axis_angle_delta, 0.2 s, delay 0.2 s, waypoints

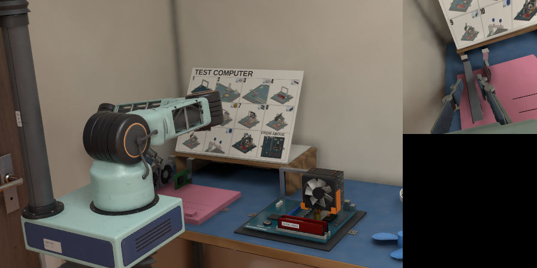R 594 373 96, 71 2 -71, 0 -100 -3, 40. Base. Camera -940 -894 726, 79 55 -27, 55 -83 -8

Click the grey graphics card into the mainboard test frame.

position: 0.4 0.0 -1.4; rotation: 0.80 0.45 -0.41 0.4
base: 0.0 0.0 0.0
